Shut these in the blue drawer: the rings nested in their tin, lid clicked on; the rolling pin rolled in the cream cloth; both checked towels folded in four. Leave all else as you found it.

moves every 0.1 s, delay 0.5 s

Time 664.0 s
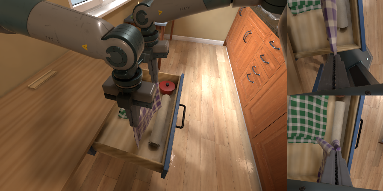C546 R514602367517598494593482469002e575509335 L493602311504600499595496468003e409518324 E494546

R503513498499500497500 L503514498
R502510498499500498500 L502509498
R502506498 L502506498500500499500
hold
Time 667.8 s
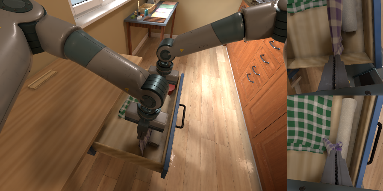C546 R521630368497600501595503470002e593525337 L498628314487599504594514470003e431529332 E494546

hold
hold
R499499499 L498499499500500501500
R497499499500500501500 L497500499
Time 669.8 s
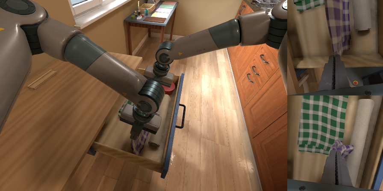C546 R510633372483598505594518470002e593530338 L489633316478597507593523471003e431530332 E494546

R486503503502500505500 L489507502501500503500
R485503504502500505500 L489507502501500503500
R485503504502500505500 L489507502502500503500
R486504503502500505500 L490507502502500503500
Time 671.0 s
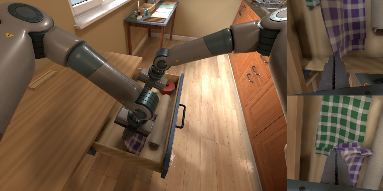C546 R498636376467594510589535471002e592537340 L480640319468594510590534472003e432533333 E494546

hold
R498499499 L498500499
R496500500500500501500 L497501499
R493501500 L495503500500500501500
R491503501501500501500 L493504501
R488504503501500501500 L490507502
R485506504501500502500 L488508503500500501500
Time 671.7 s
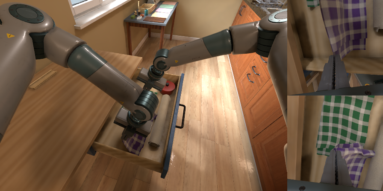C546 R497637376466593511589535471002e592537340 L479641320468594510590534472003e432533333 E494546

R482507505501500502500 L486510503501500501500
R481508505501500502500 L485511503501500502500
R480509505501500502500 L484512503
R481510505501500503500 L484512504501500502500
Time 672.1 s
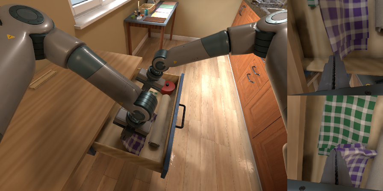C546 R495638377465593511589537472002e590538341 L477642320467594510589535472003e430534333 E494546

R481510505501500503500 L484512504
R482511505501500503500 L484513504501500502500
R482512505 L485513503e494508500
R482513504502500502500 L485513504
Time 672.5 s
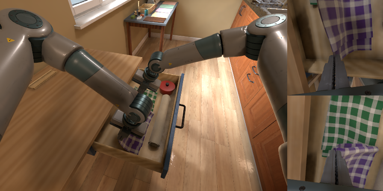C546 R489640379463592512588539472002e586542342 L473646321465593511589537472003e428537333 E494546

R483514504502500503500 L485513504500500502500
R484514504e486512503 L485513504
R484515504501500503500 L486514503501500502500
R485516503501500502500 L486514503
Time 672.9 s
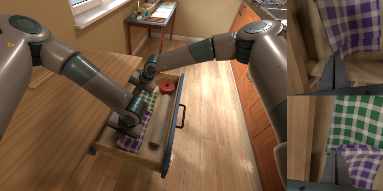C546 R483644381460591512587541472002e582546344 L468650323464592512588538472003e425539333 E494546

R487517503501500502500 L487515503501500502500
R488517503501500503500 L487515503e489518500
R489518503 L488515503e484525498
R490519502501501503500 L488515503501500502500e484524499
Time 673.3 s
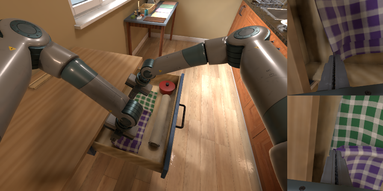C546 R478649382458590513586544473002e577550345 L463655325462592512587540472003e423542333 E494546

R491519501 L488515502
R492517501502500502500 L489513502
R493516501502500502500 L491513501e491517499
R495514501501500502500 L493511501501500501500e491517498
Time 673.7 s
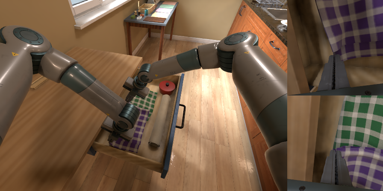C546 R474655383455588514584547473002e573555346 L459660326460591512587541472003e420547333 E494546

R496509501e498513499 L495508501e490518498
R498505500e497509500 L496504501e491514497
R499502499 L498501500500500501500e492511498
Le497507499
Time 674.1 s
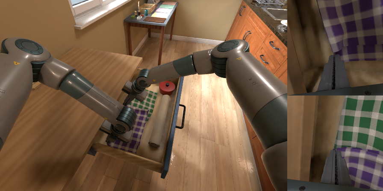C546 R471662384454587515583549474002e571561346 L455665327459590513586543473003e417554333 E494546

hold
L500500499
hold
hold
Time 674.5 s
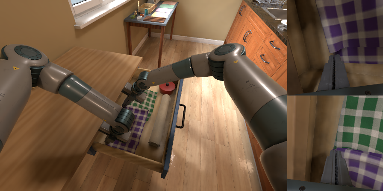C546 R470664385453587515583550474002e570563346 L454667327458590513586544473003e414558332 E494546

hold
hold
hold
R501499499
hold
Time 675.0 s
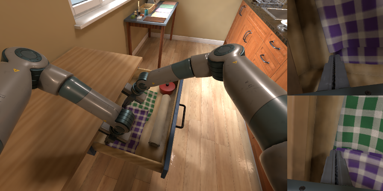C546 R470664385453587515583550473002e570563346 L454667328458590513586544473003e414559332 E494546

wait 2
R499499500500500500505 L499498500500500500505
R498498500500500500507 L498498500500500500508
L497497500
R497497499501500500503 L496497500500500500506
L496497500
R497497499500500500504 L496497500500500500505
L497498500
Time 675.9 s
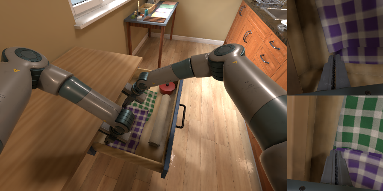C546 R470664385453587515583550474009e570563346 L454667328458590513586544473011e414558332 E494546

R498497500 L497497501
R499496499 L497495500
R500494499 L497492500
R502491498 L498490500
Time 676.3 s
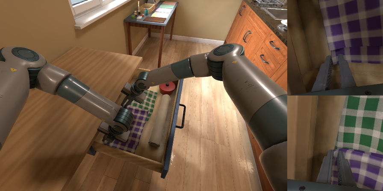C546 R469664385453587515583550474016e570562346 L453666328458590513586544473022e412558332 E494546

R503490498 L499488499
R505488497 L501486499
R506486497 L503485498
R508483497 L505483498
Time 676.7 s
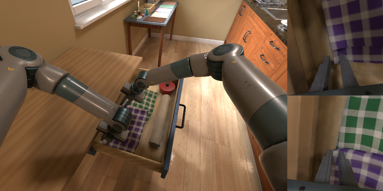C546 R469663385453587515583550474016e569562346 L452665328458590513586544473022e411557332 E494546

R509481496 L507481497
R511479495 L510478496
R513476494 L513476495e510483502
R517471494 L517472494
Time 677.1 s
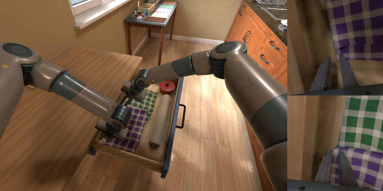C546 R470659385453587515583550473016e571560346 L452661328458590513586544473022e410554331 E494546

R519468493 L520469493
R521466492 L522466492
R521464492 L522464492
R521464492e525476492 L521464492
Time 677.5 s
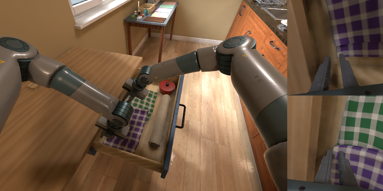C546 R473653384453587515583550474016e576555345 L454655327458590513586544473022e412549332 E494546

R519464492500500500500 L519464493
R517467493 L516467494
R515470494 L514469495e510477498
R513476494 L511475495
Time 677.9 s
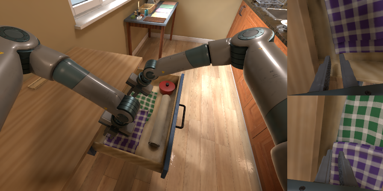C546 R479645382453587515583550473016e581550344 L460646326458590513586544473022e416545332 E494546

R510481496 L508481496
L505488497
R502494498
hold
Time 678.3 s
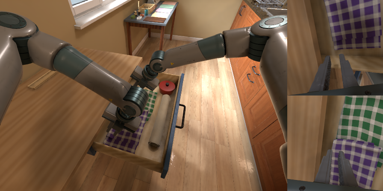C546 R486632380452587516582550473016e591540341 L467633324458590513586544473022e421535332 E494546

hold
hold
R502499498 L499498498
R504498498500500499500 L499497498500500499503
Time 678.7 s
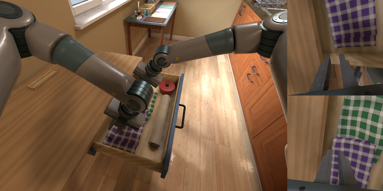C546 R488628379452587515582550473016e594537340 L469629323458590513586544473022e423531332 E494546

R508498497500500498500 L497494497
R512498496499500497500 L496490497500499498500
R518498494499500495500 L495486496500499497500
R523498493498500494503 L494482495500498496504
R528497492498500493500 L493479493499498496500
R532497491497500492500 L491477492499498496503
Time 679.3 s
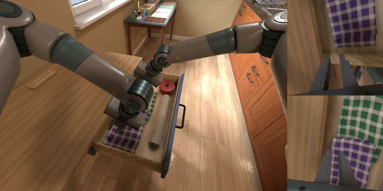C546 R489628379453587515583550473016e594537339 L469628323458590513586544473024e423531332 E494546

R534497491497500491500e511489493 L490476492499498495500
R535498490497500491500e510489493 L488476492499498495503
R535498490497500491500 L486477492499498495500
R535499490497500491503 L485478491499497495503
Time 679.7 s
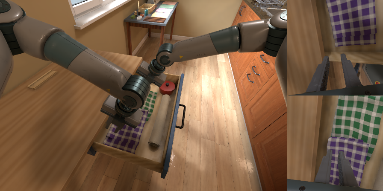C546 R494627377457589514585546473018e597536338 L468625322461591513587541474029e419528330 E494546

R535499491497500491500 L484479491499497495500
R536500491497500491500 L482481491499497495503
R536501491497500491500 L480483491499498496500e465491481
R536502490497500491500 L479484491499498495503e464492479
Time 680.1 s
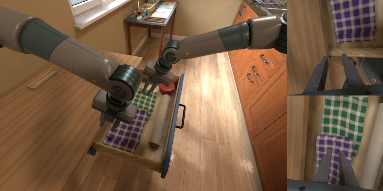C546 R506626375466593511589536471019e602531335 L464616319466593511590536475035e408522325 E494546

R536502490497500491500 L478486491499498495500
R535503490497500491503 L477487491499497495503
R535504490497500491500 L477488491499497496500
R535505490497500491500 L476489491499497496503
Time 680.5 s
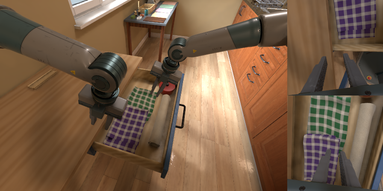C546 R516626372474596508591528470022e605529333 L460610317470595509592531478041e400520321 E494546

R535505491498500491500 L476489491499498495500
R535505491498500491500 L476489491499498495503
R535506490498500491500 L476489491499498495500
R534508491498500492503e513511495 L477489491499498495503
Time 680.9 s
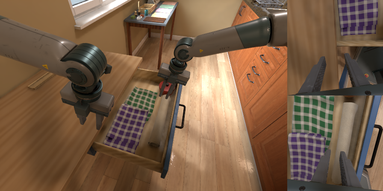C546 R529628369484599505594517470025e610528330 L452606315476597507595525480047e385518313 E494546

R533512491498500494500 L477489491499498495500
R530516491 L477489492499498496500
R525517493e519522493 L478489492499497496500
R521518493e519525493 L480490493499497496504
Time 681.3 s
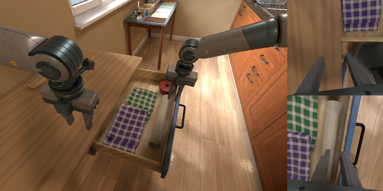C546 R541630366494600502595507469025e614527328 L444602312482598506597519482053e372519303 E494546

R517517495e515524495 L483492494
R513514496e510516496 L487493495499499498500
R509510497 L491495496499499498500
R506507497 L494496497
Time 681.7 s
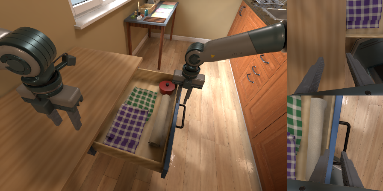C546 R550633364499600500595501469028e618530326 L438599310487599504598514484056e364520295 E494546

hold
hold
hold
hold
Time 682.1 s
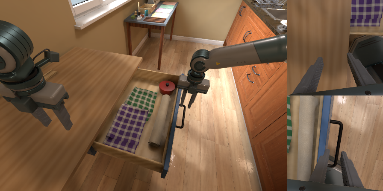C546 R556639362500600500595500469028e624537324 L432596308490599503599510486060e356522287 E494546

hold
R500501499
R500503499
R500508499
